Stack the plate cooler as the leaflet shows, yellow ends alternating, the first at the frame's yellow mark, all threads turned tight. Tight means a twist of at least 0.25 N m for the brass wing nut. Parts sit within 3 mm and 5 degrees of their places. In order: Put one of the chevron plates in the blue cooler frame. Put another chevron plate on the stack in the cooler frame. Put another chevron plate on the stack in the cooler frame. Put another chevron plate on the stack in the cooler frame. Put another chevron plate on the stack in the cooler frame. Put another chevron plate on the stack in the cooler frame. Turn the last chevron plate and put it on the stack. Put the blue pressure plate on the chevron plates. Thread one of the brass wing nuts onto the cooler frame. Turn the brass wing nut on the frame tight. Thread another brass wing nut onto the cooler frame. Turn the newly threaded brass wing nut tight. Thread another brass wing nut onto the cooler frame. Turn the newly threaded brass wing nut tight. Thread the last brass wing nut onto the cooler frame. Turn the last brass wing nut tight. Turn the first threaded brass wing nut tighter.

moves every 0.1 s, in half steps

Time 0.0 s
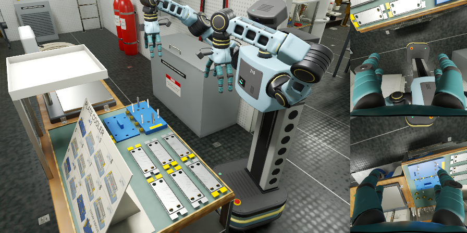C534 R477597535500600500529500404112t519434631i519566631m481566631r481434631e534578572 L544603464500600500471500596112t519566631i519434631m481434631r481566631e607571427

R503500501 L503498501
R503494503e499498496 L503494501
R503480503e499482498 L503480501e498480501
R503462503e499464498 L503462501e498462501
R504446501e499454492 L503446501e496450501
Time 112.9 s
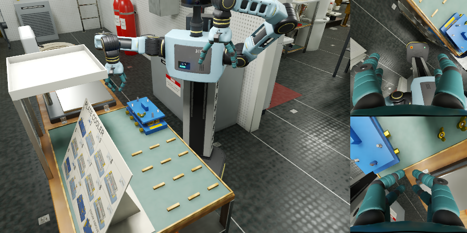C534 R431639523499600500400499492013t519485631i519515631m481515631r481485631e405604592 L545590482500600500406500533112t519566631i519434631m481434631r481566631e612558511

hold
hold
hold
hold
hold
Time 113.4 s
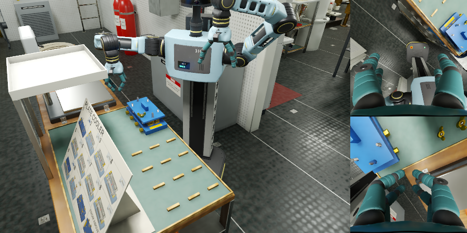C534 R431639523499600500400499492013t519485631i519515631m481515631r481485631e404604592 L545590482500600500406500533112t519566631i519434631m481434631r481566631e612558511

R478510511
R452524520500498500500
R418542533500490500500
R397554540500480500500
R381564537500466500500
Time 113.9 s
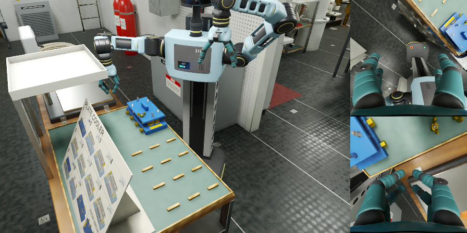C534 R422644526500600500401500489013t519485631i519515631m481515631r481485631e405607600 L545590482500600500406500533112t519566631i519434631m481434631r481566631e612558511

R376572526500456500500
R373574504501450502500
R382574480499450503500
R423556439499452503500
R471536404499460503500
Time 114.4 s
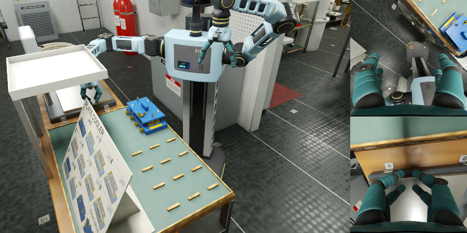C534 R394660526501600501411501455013t519485631i519515631m481515631r481485631e406609601 L545590482500600500406500533112t519566631i519434631m481434631r481566631e612558511

R520510386499472504500
R550494389e496490396 Le500500500
R555486411
R548484434
R534488457
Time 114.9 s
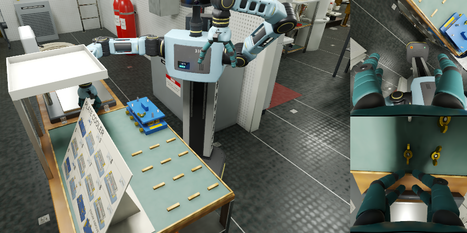C534 R401660505500600501417500444013t519485631i519515631m481515631r481485631e404607582 L545590482500600500406500533112t519566631i519434631m481434631r481566631e612558512

R524492471
hold
hold
R504498499
hold
hold
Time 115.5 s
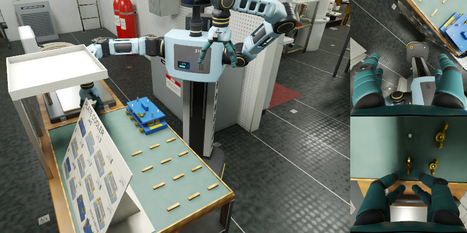C534 R404660501499600500417500444013t519485631i519515631m481515631r481485631e405607578 L545590482500600500406500533112t519566631i519434631m481434631r481566631e612558512

hold
R515504480
R526512464
R525522467
R515528482
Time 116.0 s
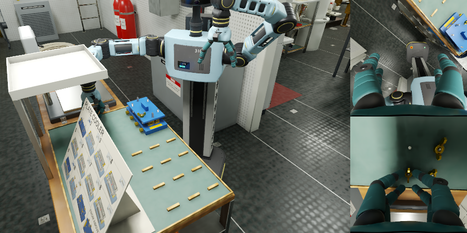C534 R407662496500600501417500444013t519485631i519515631m481515631r481485631e406607573 L545590482500600500406500533112t519566631i519434631m481434631r481566631e612558512

R507526496
R503518501
hold
R501504502
hold
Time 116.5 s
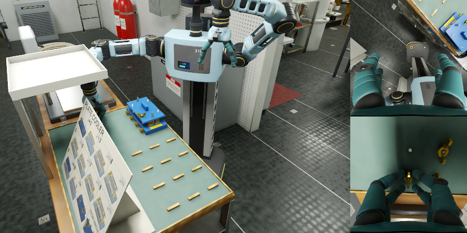C534 R407666496499600500417500444013t519485631i519515631m481515631r481485631e406609573 L545590482500600500406500533112t519566631i519434631m481434631r481566631e612558512

hold
R503498501
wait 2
Rt500505500i500494500m500494500r500505500
hold
Rt500505500i500494500m500494500r500505500
Rt500505500i500494500m500494500r500505500
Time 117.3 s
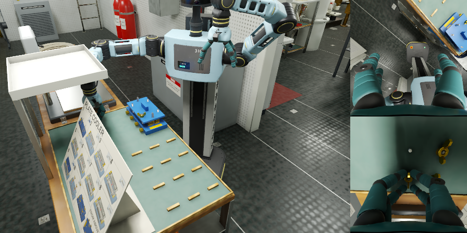C534 R407666496499600500417500444005t519489631i519511632m481511631r481489631e406609573 L545590482500600500406500533112t519566631i519434631m481434631r481566631e612558512

Rt500505500i500494500m500494500r500505500
Rt500501500i500499500m500499500r500503500
Rt500504498i500492496m500493497r500506497
Rt500508495i500486492m500487493r500512493
R503496503t500511494i500482490m500483490r500517491
